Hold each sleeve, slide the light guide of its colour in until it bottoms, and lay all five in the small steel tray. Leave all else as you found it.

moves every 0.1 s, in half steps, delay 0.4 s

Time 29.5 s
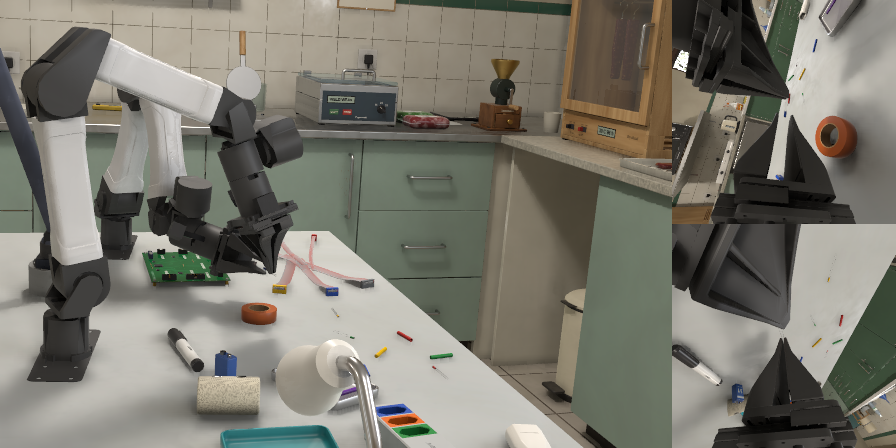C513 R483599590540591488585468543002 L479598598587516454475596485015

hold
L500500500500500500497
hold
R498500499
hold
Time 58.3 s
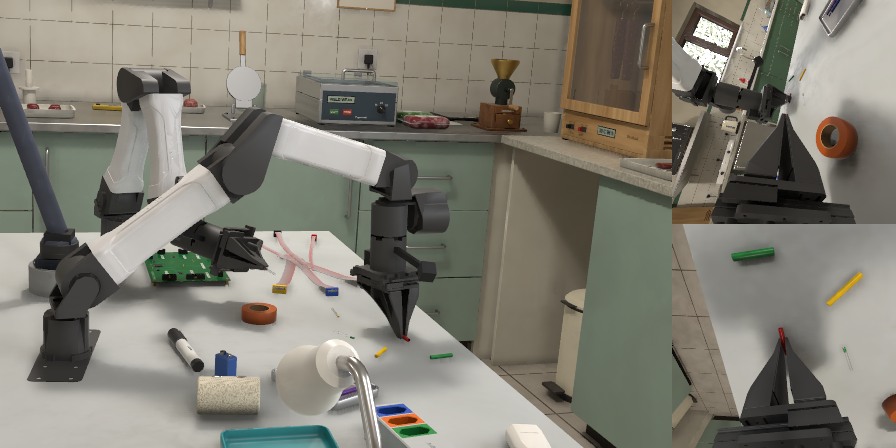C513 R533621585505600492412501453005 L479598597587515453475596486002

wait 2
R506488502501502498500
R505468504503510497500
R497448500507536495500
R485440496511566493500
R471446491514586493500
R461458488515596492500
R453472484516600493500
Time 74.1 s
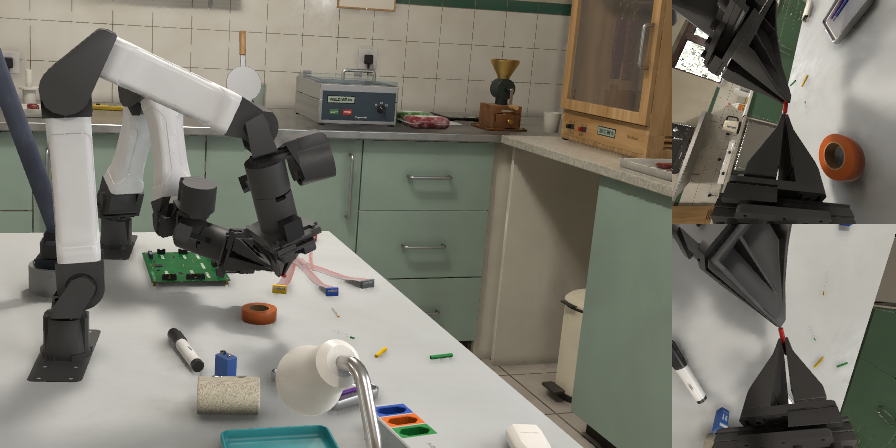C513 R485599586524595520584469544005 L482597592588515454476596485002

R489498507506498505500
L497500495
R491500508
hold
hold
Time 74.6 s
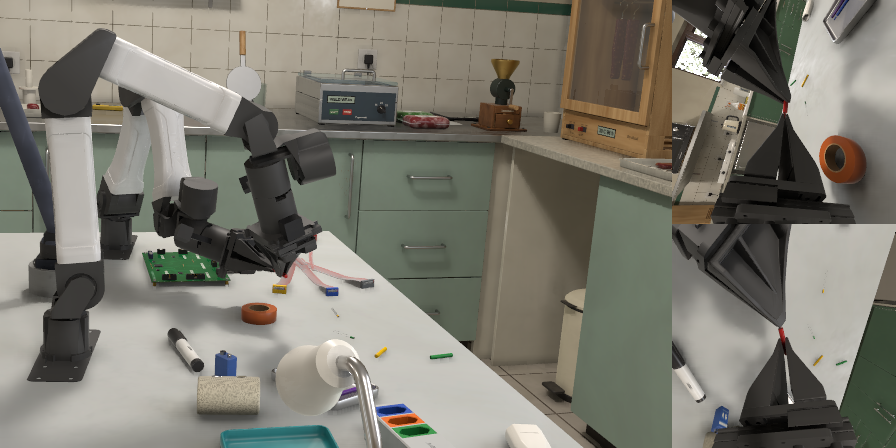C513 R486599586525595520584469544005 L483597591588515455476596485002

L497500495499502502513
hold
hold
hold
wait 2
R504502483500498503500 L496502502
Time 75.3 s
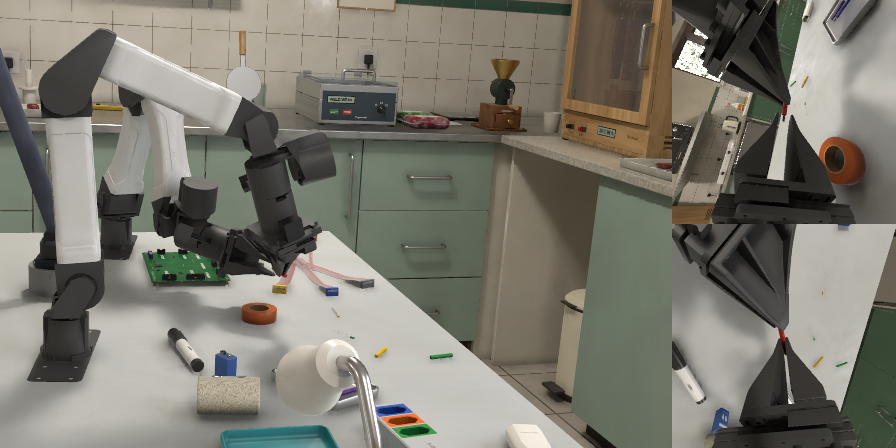C513 R486599586524595521584469544005 L482597591588515454476596485015

R512502461497492503500 L494502508
R523508436487470500500 L493502512
R530512415476446498500 L493500515
R531516404467424499500 L491500516
R531514398465410502500 L491500516
R530516402465402504500 L491500516
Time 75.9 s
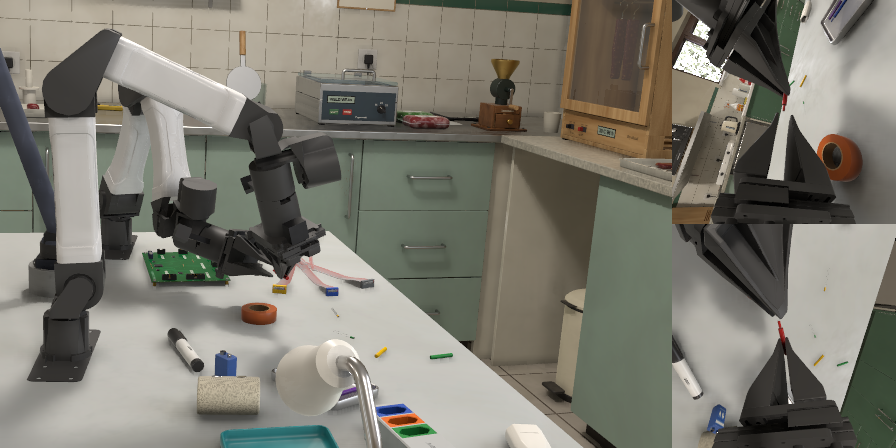C513 R487599582522595521583470547005 L482597592587515454475596485015

R529516407468400510500 L493500515
R529518409473400514500 L495500512
R531520411476400516500 L497500510
R529520409480402520500
R526522410485410521500
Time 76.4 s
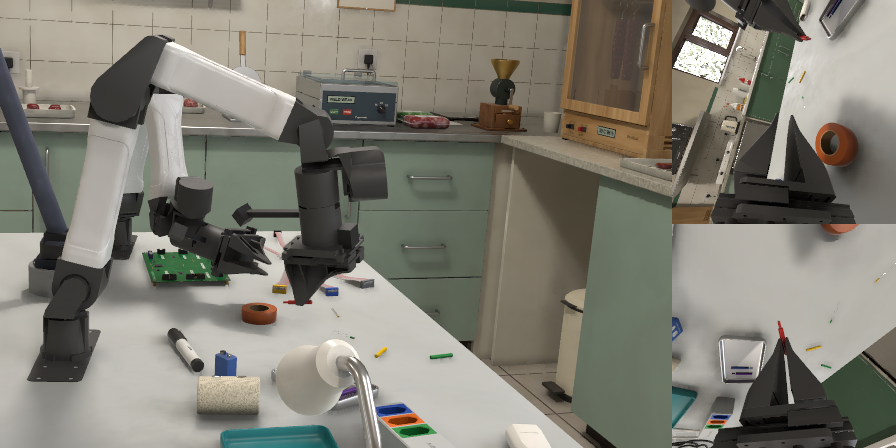C513 R495603558511599505526492596005 L480598596587515454475596485015

R522532424490422521500
R518544442493438518500
R511550465497458513500 L500496500
R506548484499476507500
R502542494
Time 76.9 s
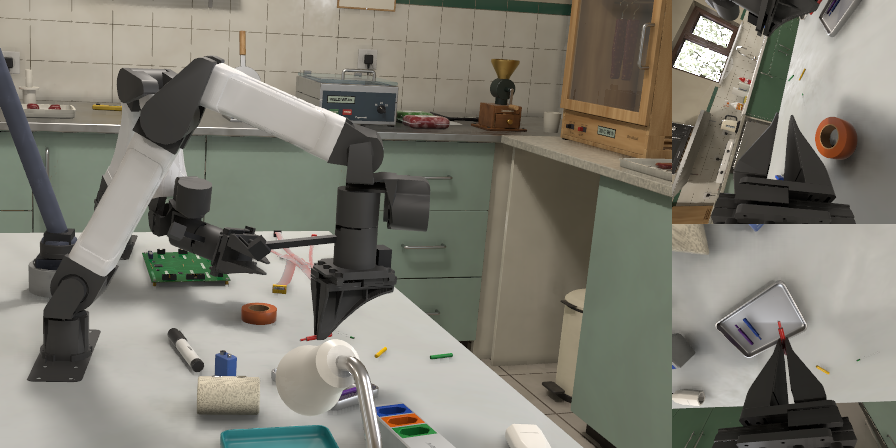C513 R502608537496600493453504588005 L479598597587516454475596485015

R503532497
R501520498
hold
hold
hold
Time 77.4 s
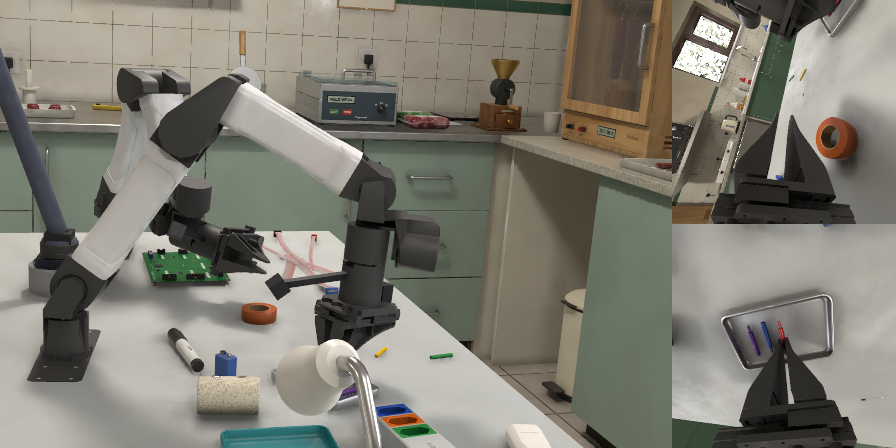C513 R503618533492599491436502577005 L479598597587515454475596485015

R498502499499500502510
R498502499499500502509
hold
R501502498
hold
hold
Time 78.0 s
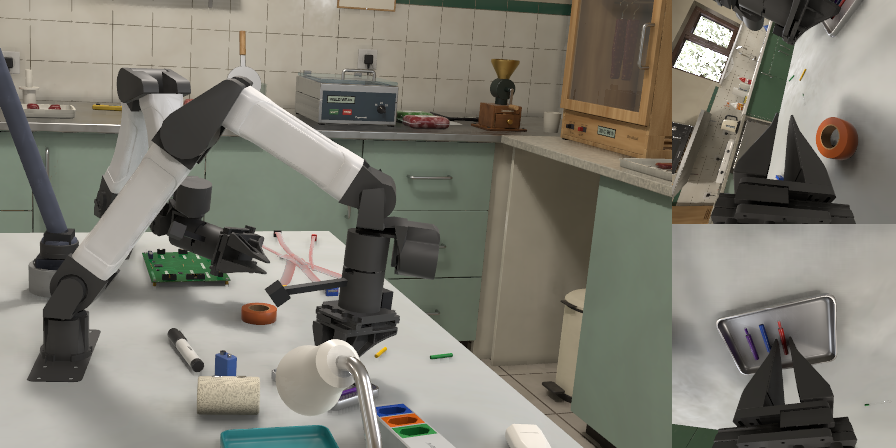C513 R503619533491599491436502577014 L479598597587515454475596485015

R503480500498502499500
R505458507497508497500
R507446532495528493500
R508448565495552488500
R510466594493576484500
R511486611493590481500
R511498617497600479500
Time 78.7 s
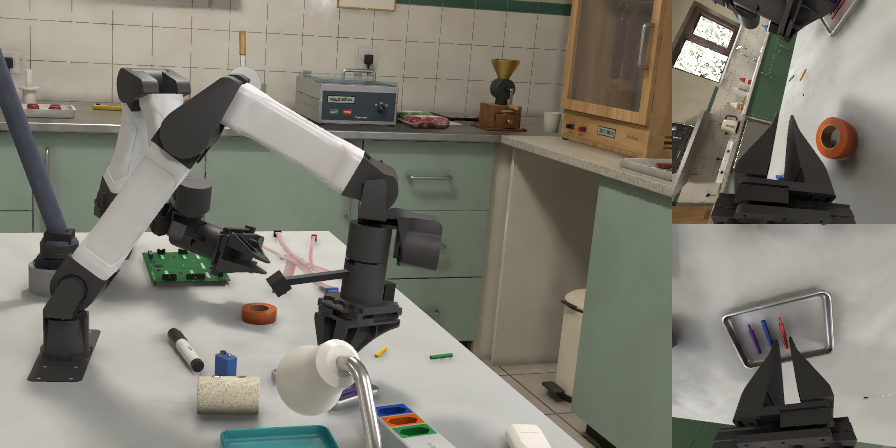C513 R504614535492599490441504581014 L479598597587515454475596485015

R512500620498604477500
R513502621501602477500
R515504619502598479500
R512512610504586480500
R511518593504570485500
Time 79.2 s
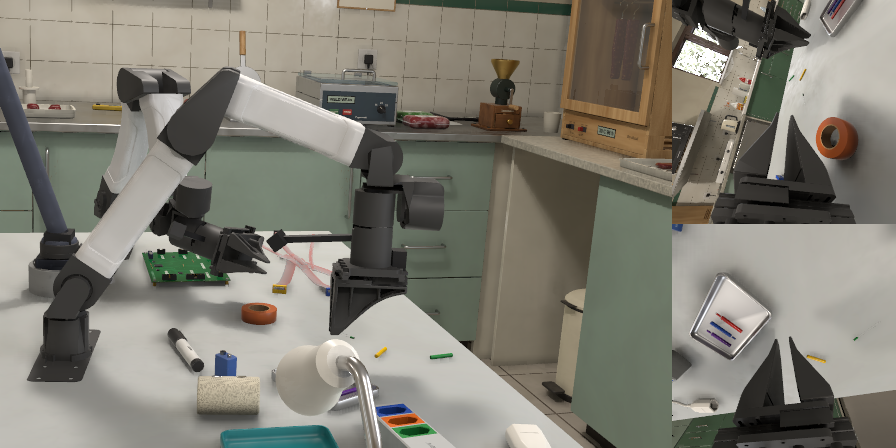C513 R506610557499599489502511599014 L479598597587515454475596485015

R509524567503546490500
R507524545502526494500
R503518524500512497500
R502510510
hold
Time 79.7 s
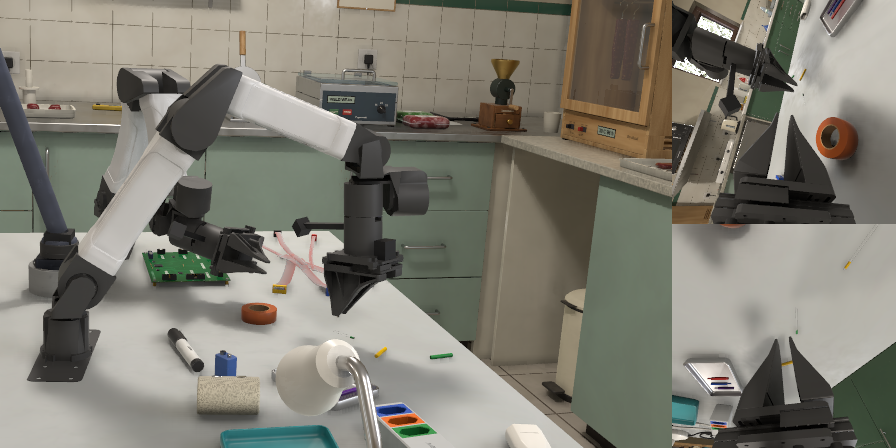C513 R509613584507599489568503573014 L479598597587515454475596485015

hold
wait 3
R501512498
R503524497
R503530497
R503528500
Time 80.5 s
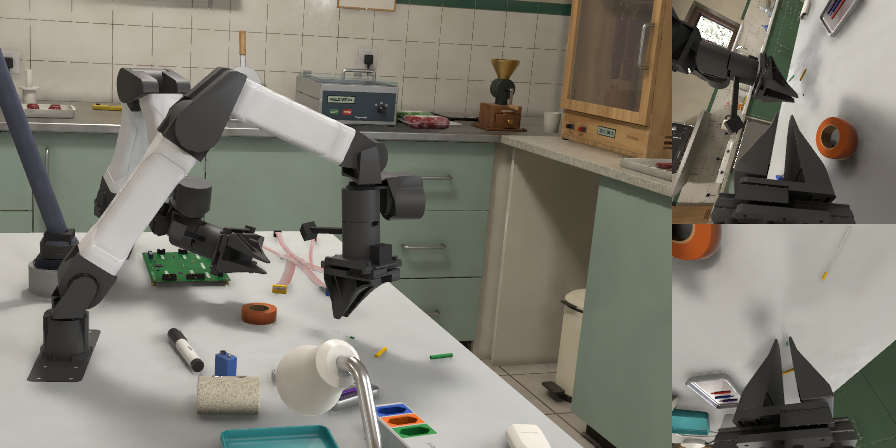C513 R510615587507599489572502570014 L479598597587515454475596485015

R501524498
R501518496
R500512497
R501506498
R501504498500500500497
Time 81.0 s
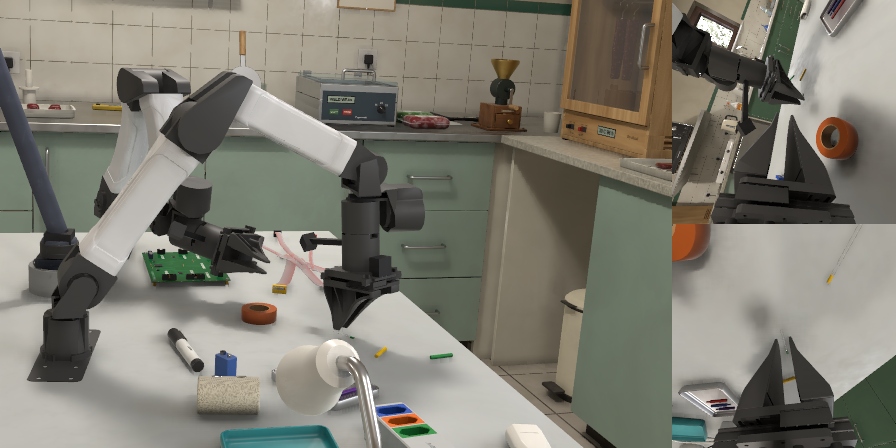C513 R510620587507599489572502569014 L479598597587515454475596485015

hold
R501506498498498499497
hold
R504506498500500500497
hold
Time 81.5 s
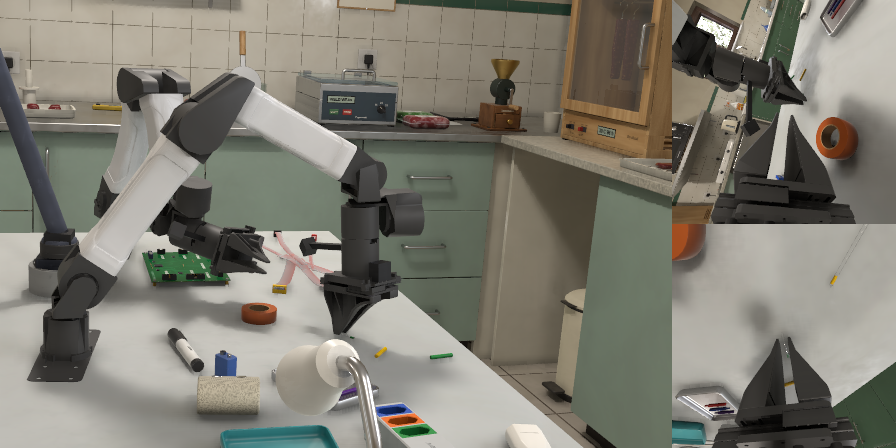C513 R510621586507599489572502569011 L479598597587515454475596485015

hold
R506504500500500497500
hold
hold
R504486501500494497500
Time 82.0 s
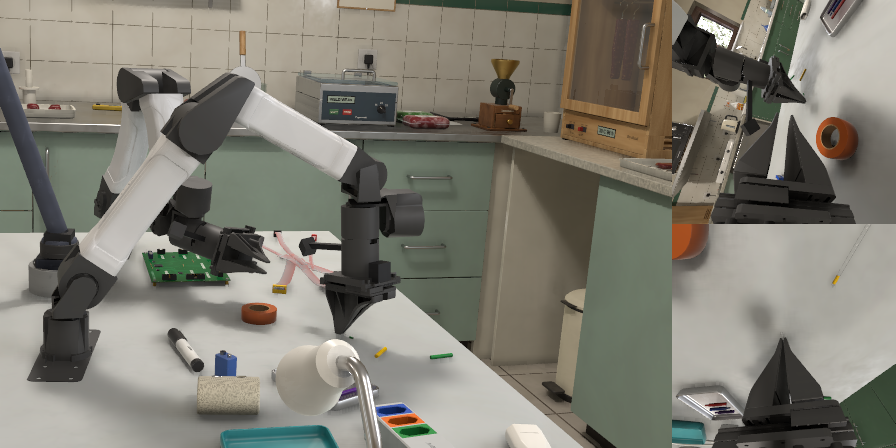C513 R509621586507599489572502570002 L479598597587515454475596485015

R506466500500482497500
R503450497500454500500
R495448496500422500500
R488452493498402499500
R479456490498390499500
R472464490497388497500
R468472486495388496500
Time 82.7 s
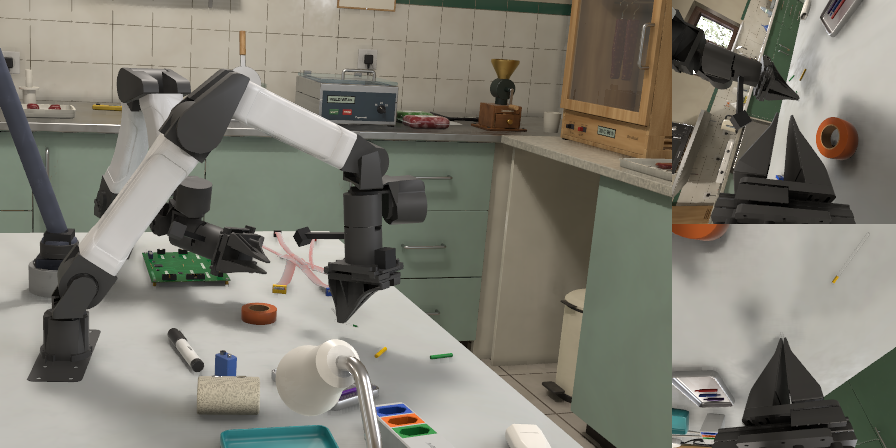C513 R510615586509599491557502582002 L479598597587515454475596485015

R466478484495388493500
R466480484494388492500
R465482486492388488500
R465482486492388488500
R465482486490388487500
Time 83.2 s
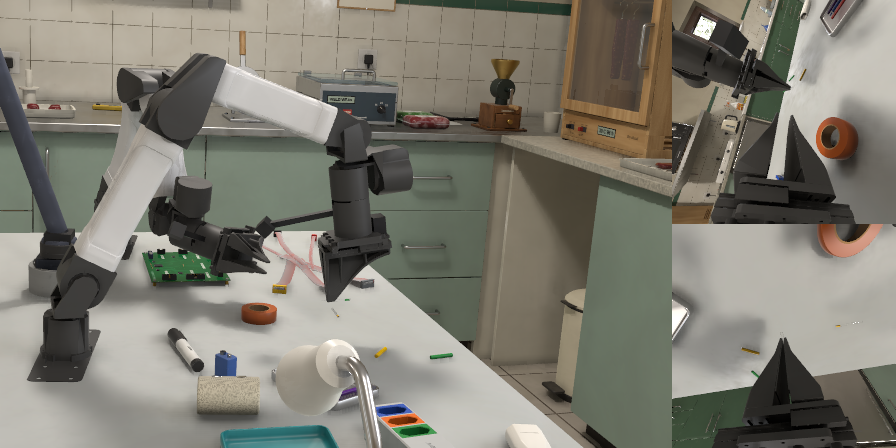C513 R504606583516599500473504596002 L479598597587515454475596485015

R463484488490388484500
R461486496490392481500
R459488505490394481500
R462490517490406481500
R464494527491422482500
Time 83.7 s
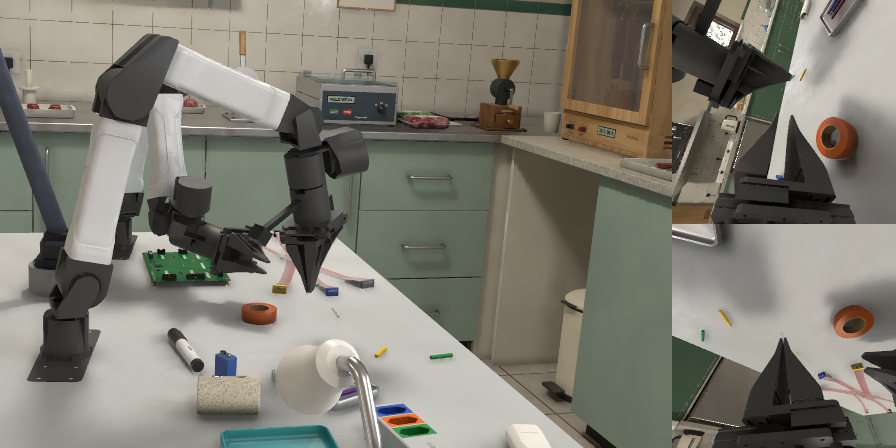C513 R496602580520597510408515537002 L479598597587515454475596485015

R470496532495450488500
R476498532498476496500
R485500521
R492500509500496500500
hold
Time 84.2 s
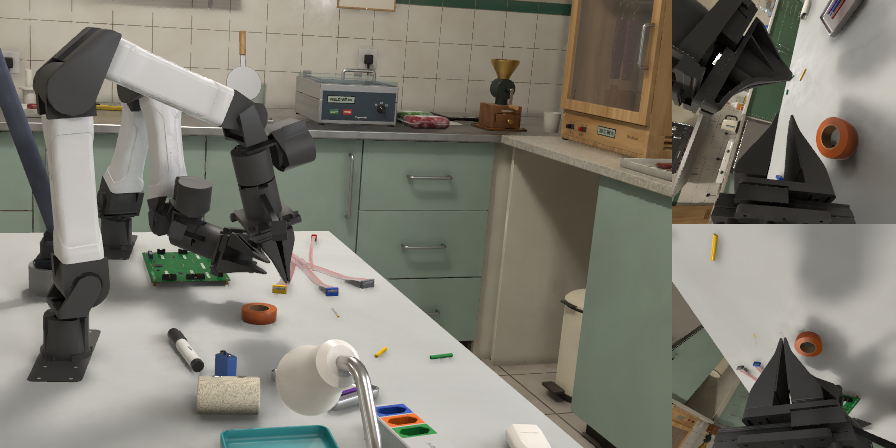C513 R487600583523595519412529463002 L479598597587515454475596485015

hold
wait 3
R494496508498500499500
R487494515
R486494520
R489496517
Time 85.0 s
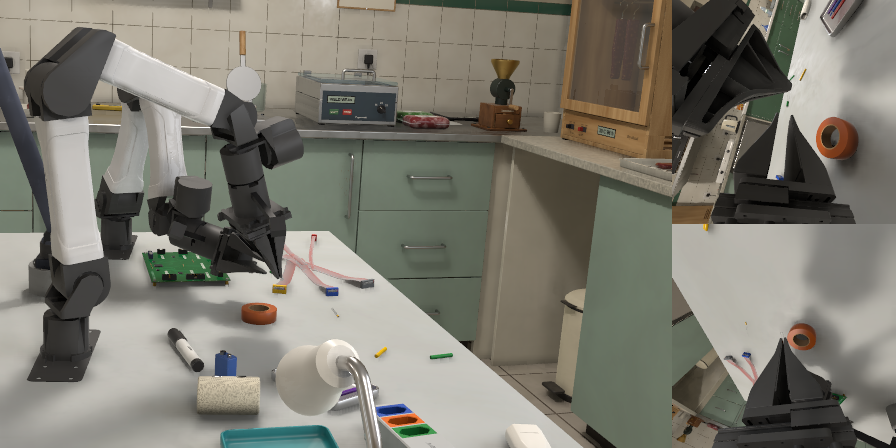C513 R484600586523595521415530457002 L479598597587515454475596485015

R494498510
hold
hold
L500498500500500500497
L500498500500500500496
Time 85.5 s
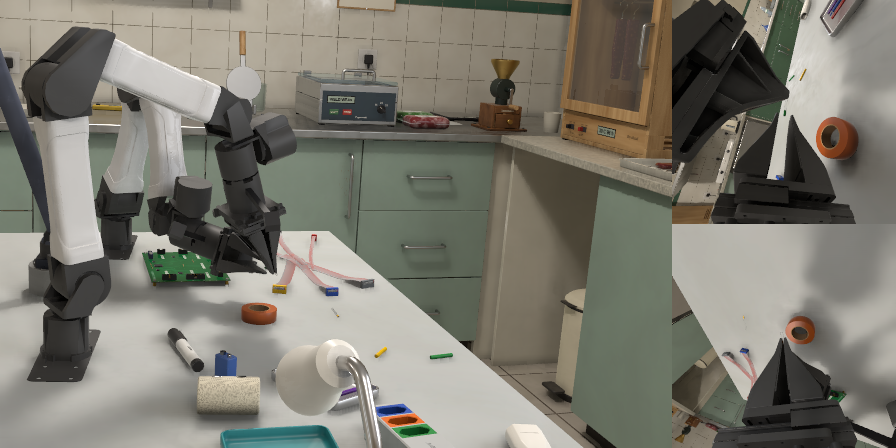C513 R482599590523595520415530457002 L479598597587515454475596485015

L500500500
L500500500500502500497
L500500500
L498500499500500500497
hold
hold
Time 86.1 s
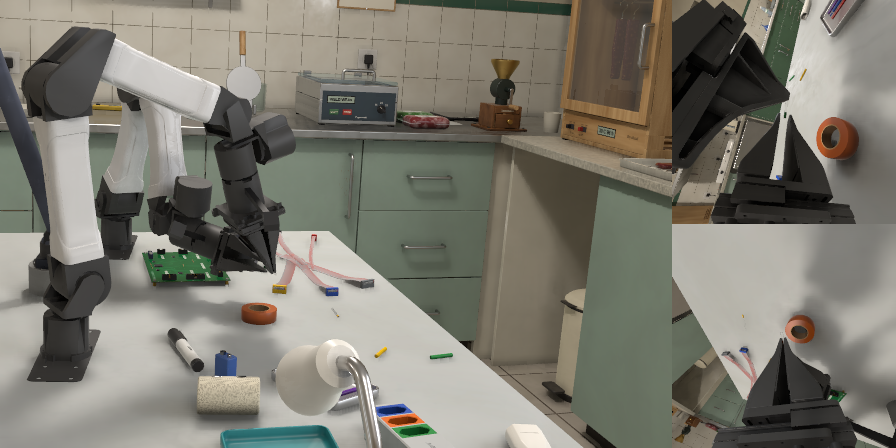C513 R482599590523595520415530457002 L479598597587515454475596485011

hold
hold
R500500500498502499513
hold
hold
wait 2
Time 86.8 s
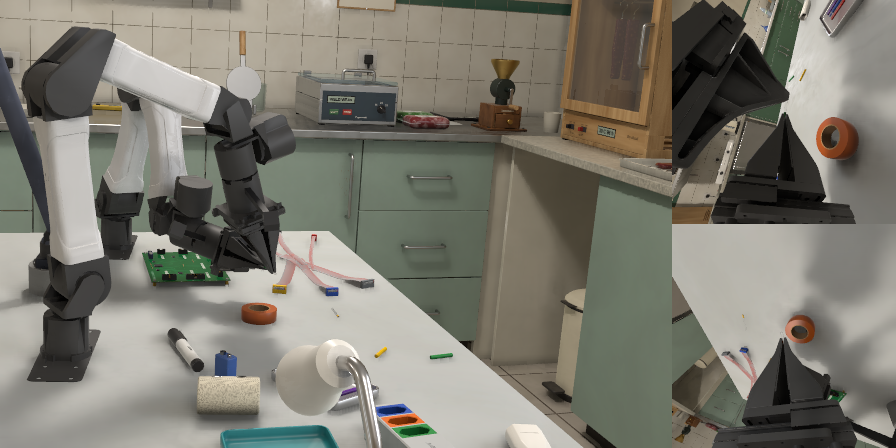C513 R482599590523595520415530457002 L479598597587515453475596485002

hold
R512498479
R529496459502504501500
R556500445505524504500
R580506445510546506500
R602516450514570509500
R616522459518586510500
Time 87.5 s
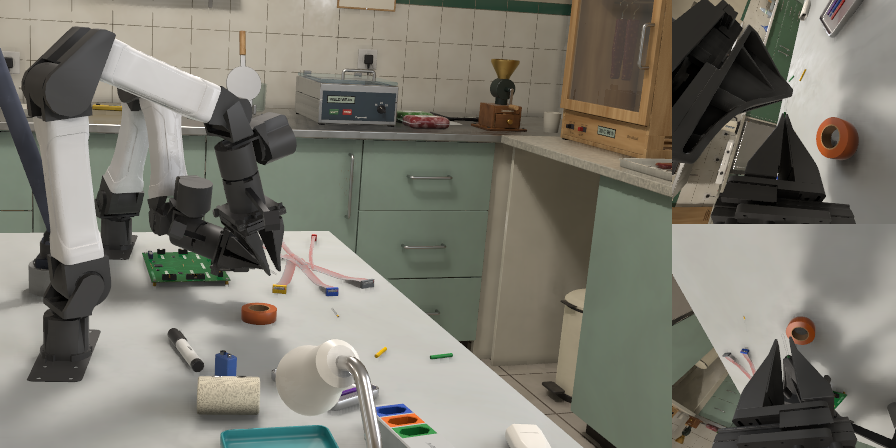C513 R484599587524595520414530458015 L479598597587515453475596485002

R621526465522596511500
R621526468524600509500
R621526471524602509500
R615526472524598509500
R608526474522588508500
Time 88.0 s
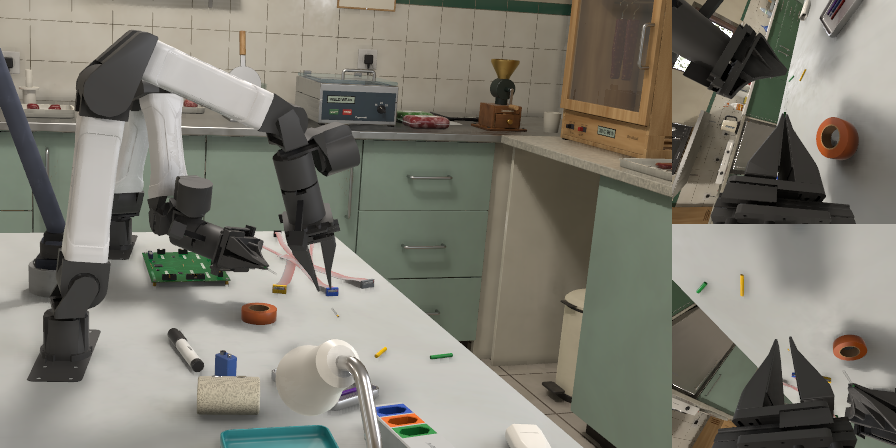C513 R505601577527595517404527505015 L479598597587515453475596485002

R599528476519578505500
R582530477515562504500
R568534479513550503500
R551534483509534502500
R539532488506520502500
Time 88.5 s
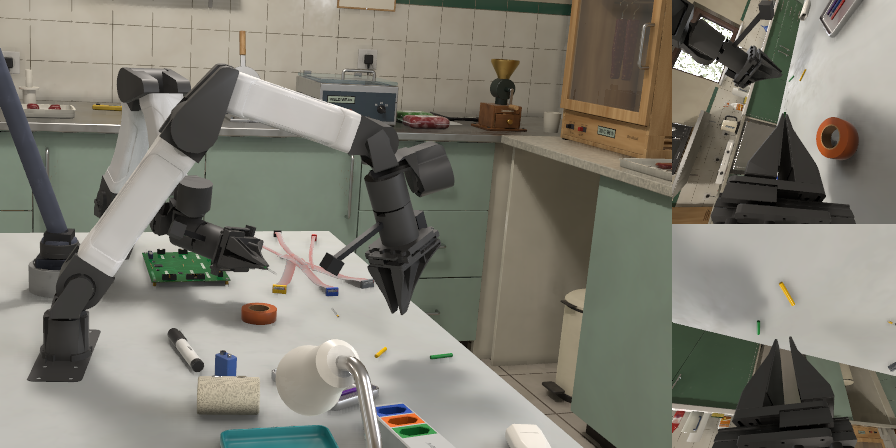C513 R534607570533594511440512579015 L479598597587515453475596485002

R522522492
hold
R501502498500502500500
hold
R500502500
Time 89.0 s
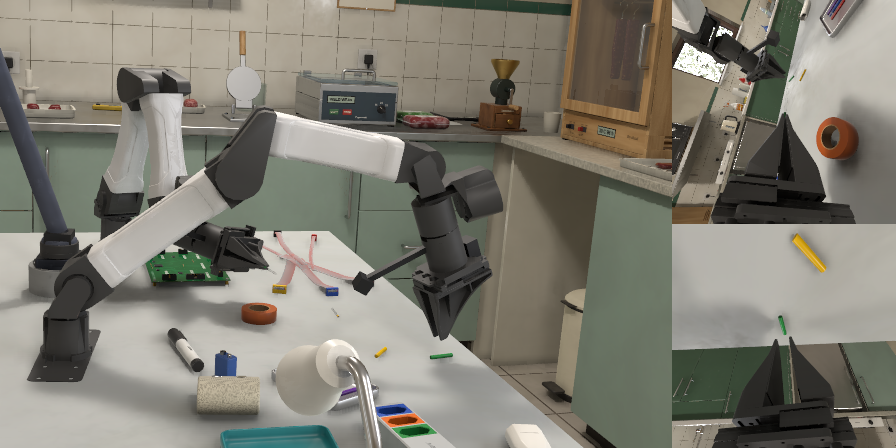C513 R546614567534594509461505592015 L479598597587515453475596485002

hold
R501500498
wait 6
R500512500
R502524501
R503530500
R504528498
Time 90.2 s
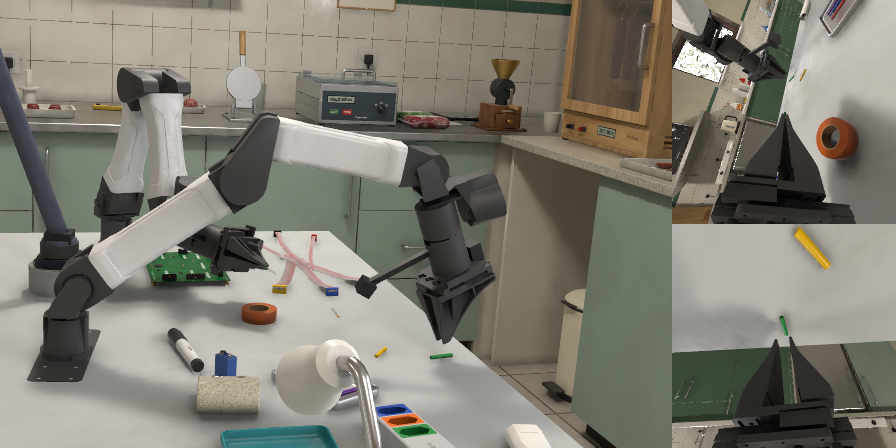C513 R546614566534594509462505592015 L479598597587515453475596485002

R503522500
R502518501
hold
R498506499
R500506500500500500497
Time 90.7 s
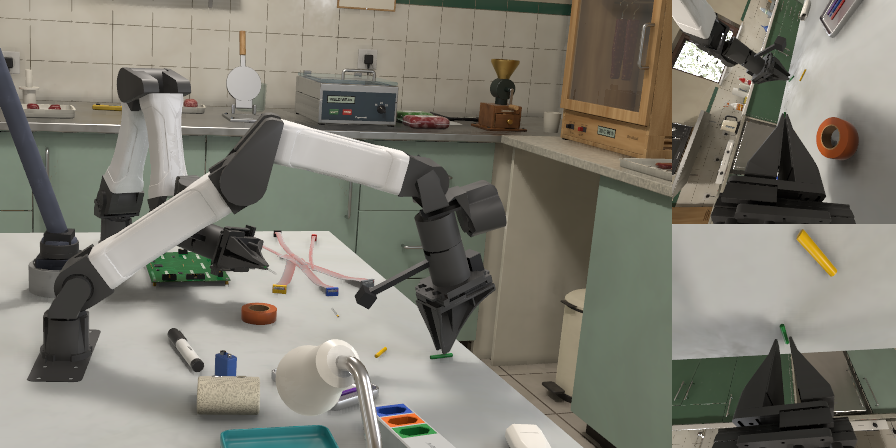C513 R547620567534594509462505592015 L479598597587515453475596485002

R498506499500500500496
R500506497500502500497
hold
R501506498497500500497
hold
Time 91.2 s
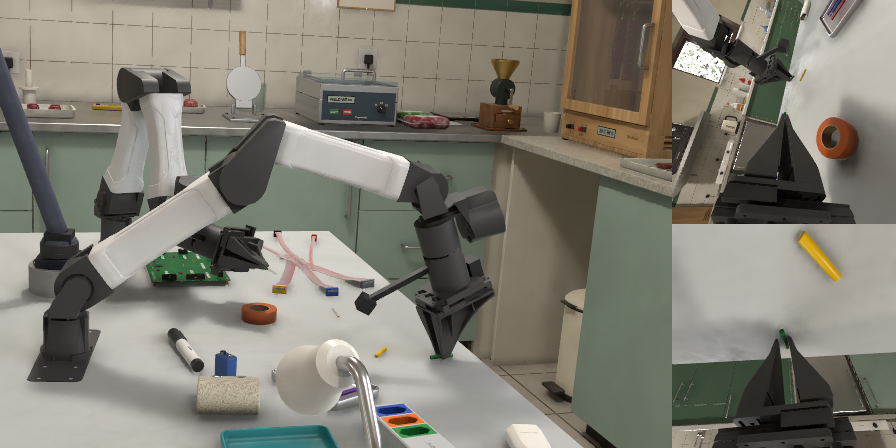C513 R547621567534594509462505592011 L479598597587515453475596485002

hold
hold
R501482496497498500500
R497458495497494500508
R485436496496476499500
R467430499494458500500
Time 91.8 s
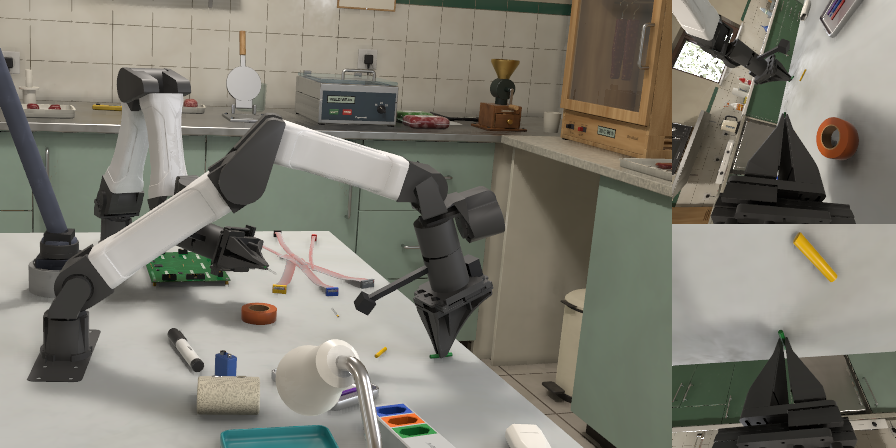C513 R547621567534594509462505592005 L479598597587515453475596485002

R449442502493448499500
R432464506494446498500
R417480509494440498500
R409484509495430496500
R397482510495420493500
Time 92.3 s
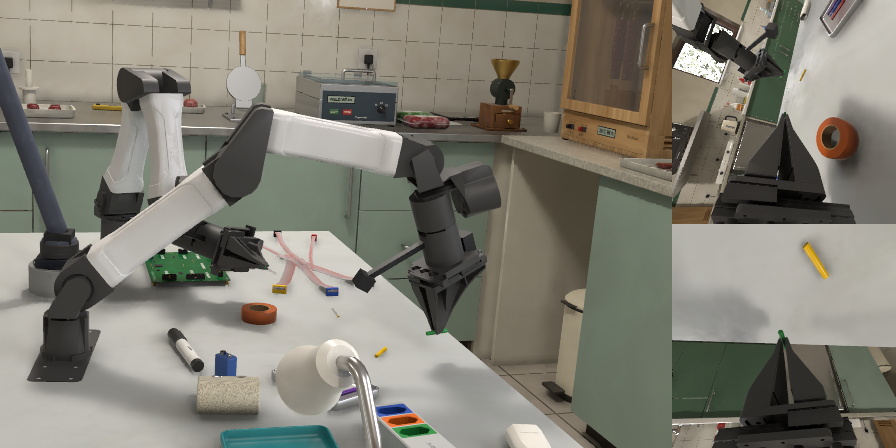C513 R543609567532594513446507584005 L479598597587515453475596485002

R389480511498412490500
R380480512499406489500
R378482512499406486500
R378484518501410483500
R386488524503420484500
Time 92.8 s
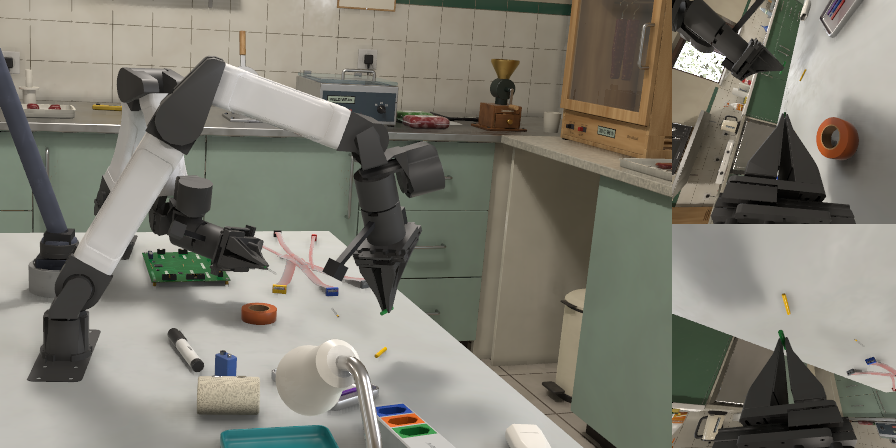C513 R520604569524593526407514535005 L479598597587515453475596485002

R404492537503436487500
R424496543503452490500
R450496544502472494500
R469496537
R486498522
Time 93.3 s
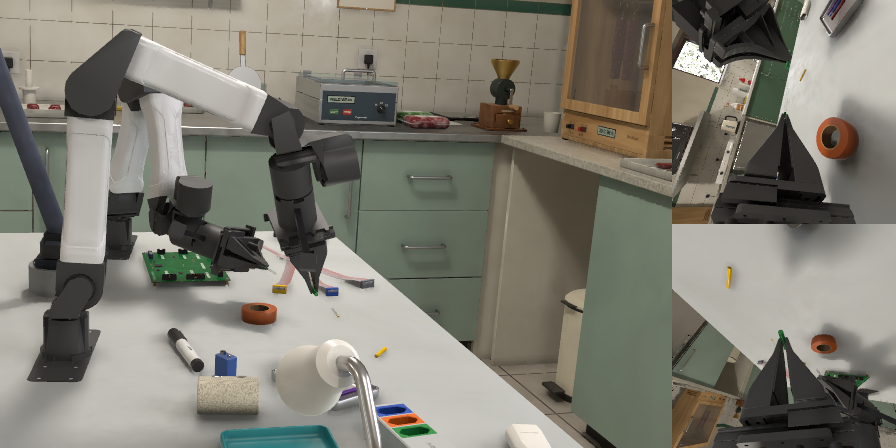C513 R495600573513591539406525474005 L479598597587515453475596485002

hold
R499500502
hold
hold
hold
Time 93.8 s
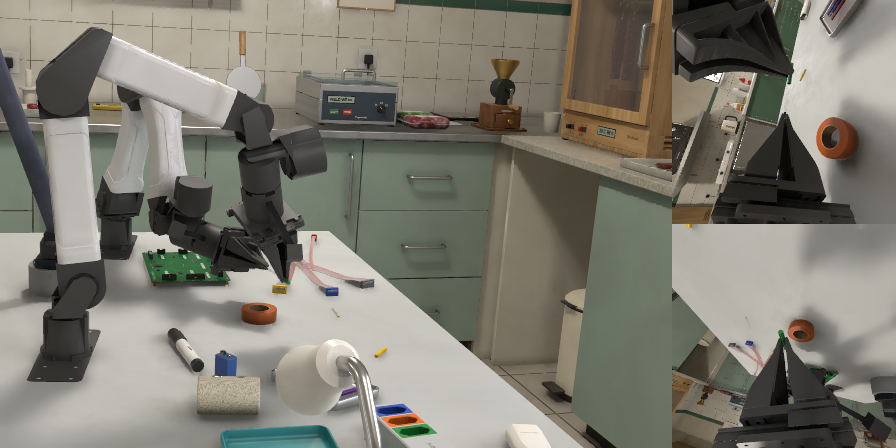C513 R486600581509590542413528459005 L479598597587515453475596485002

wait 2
R500498503
R499496507498498499500
R498496509500496497500
R498496509501496498500
R498498509500496500500
R497500510
R497500510500496500500
R495500509
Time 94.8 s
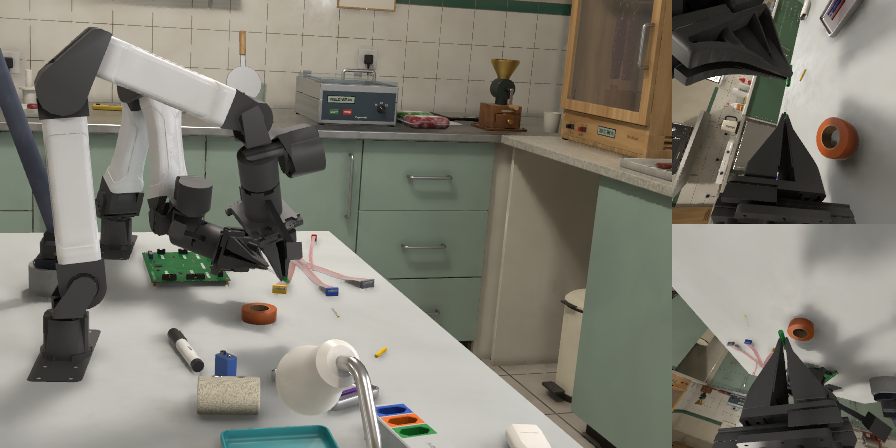C513 R486599583509590542414529458005 L479598597587515453475596485002

R495500509
hold
R494500508503498503500
hold
hold
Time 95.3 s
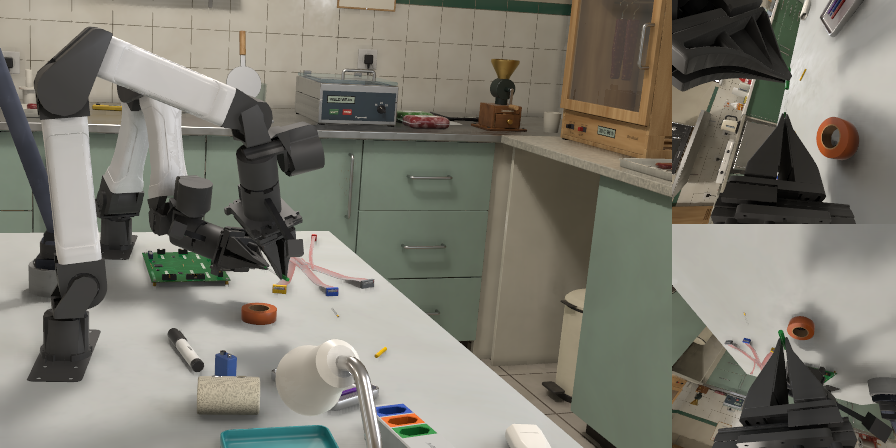C513 R486599584509591541415529456005 L479598597587515454475596485002

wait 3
R492502506
R491504505
hold
R491502508 L500498500
R494500508
hold
R496500505503498503500
hold
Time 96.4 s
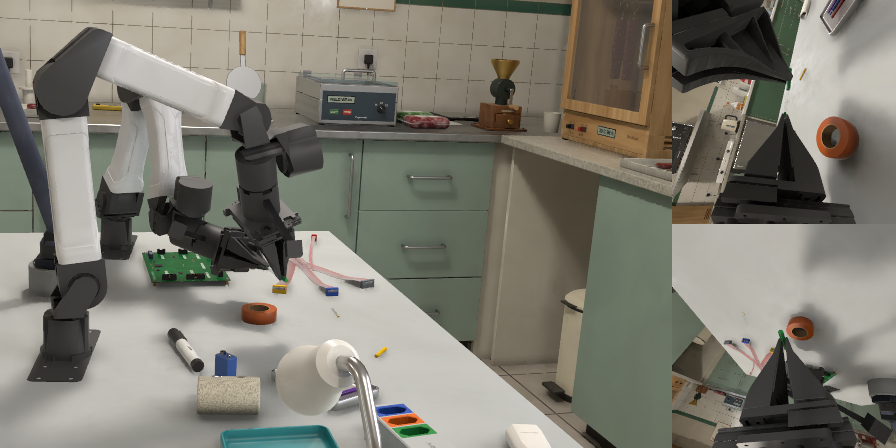C513 R485600584509590542415529456005 L479598597587516454475596485002

hold
hold
hold
hold
hold
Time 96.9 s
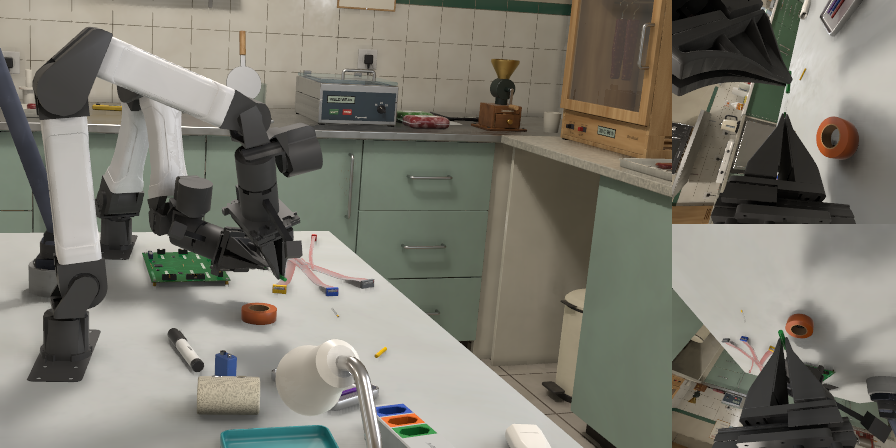C513 R485600585508590543415529455005 L479598597587516454475596485002

L503498497
L504498493
R496500502 L506498487
R496500505 L509498484
L511498481
R492500506 L511498481
R491500508503498503500 L511498481
R487500515508498506500 L510498482
R485502518 L509498484
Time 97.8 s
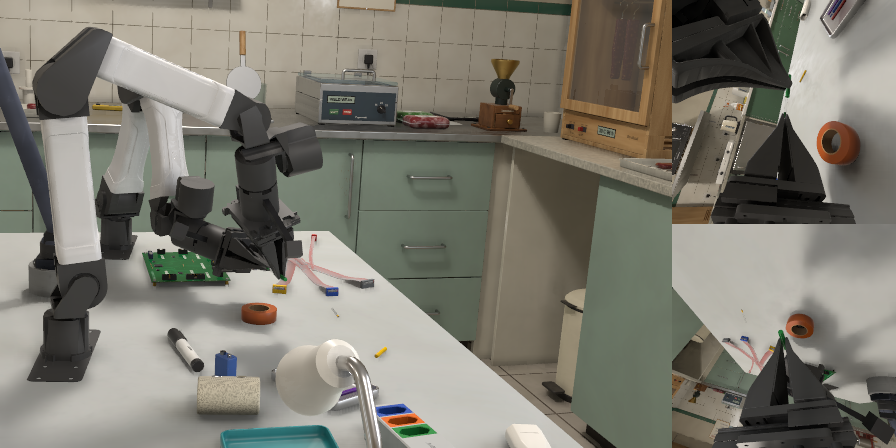C513 R485600585508590542415529455005 L480598595587516454475596485002

R485500518509496508500 L506498487
R483500517 L505498491
R484502516 L504498493
R486502514
R487500510506498508500
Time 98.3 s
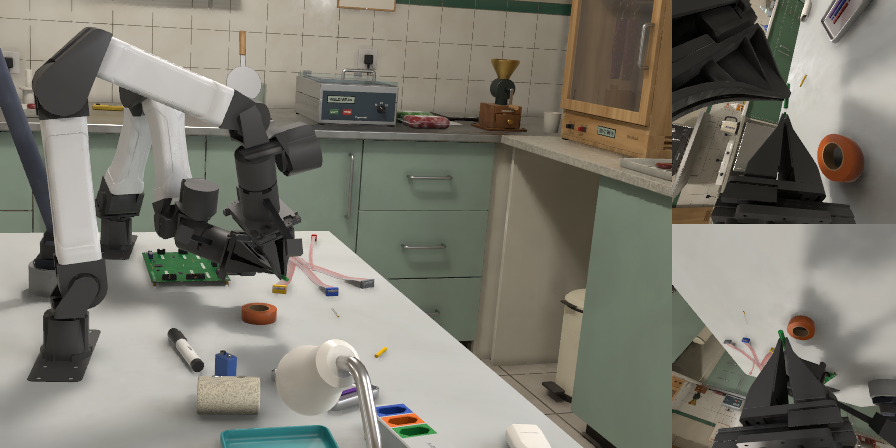C513 R485600585510591541415529455005 L483598591587516454475596485002

R488500508
R489500507505498507500
hold
hold
L498498496498502499513
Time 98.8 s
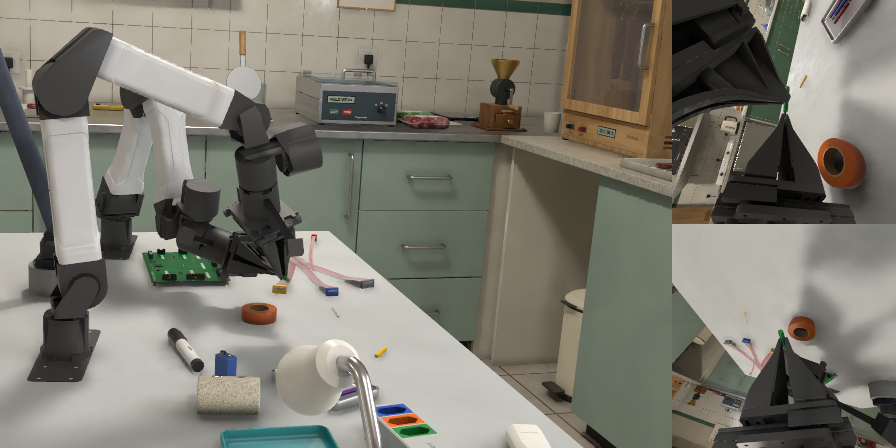C513 R486600585510591541416530455005 L484598590588516454475596485002

hold
hold
hold
hold
hold
R504502483 L497500503
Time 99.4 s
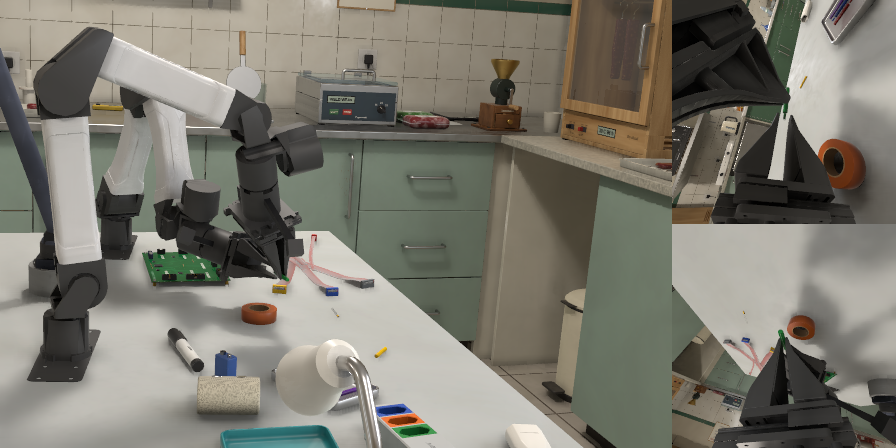C513 R485600585509590542415529455005 L483598590587515454476596485015

R515502460502506504500 L494500508
R524504434501526508500 L488500514
R528508414500550513500 L489498517
R530514399500574518500 L487498518
R529518391500590521500 L489498517
